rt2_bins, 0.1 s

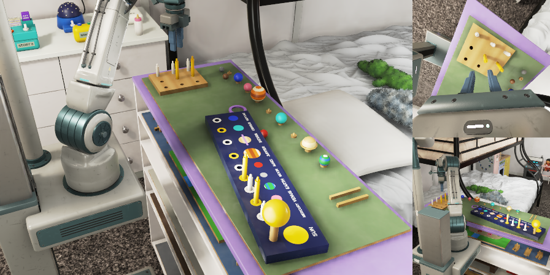R 463 380 162, -1 -1 -100, 85 53 -1, 29. Base. Camera -49 -999 754, 34 76 -56, 91 -42 -1

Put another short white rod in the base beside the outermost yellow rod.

0 130 143 120 128 128 133 188 128 128 128
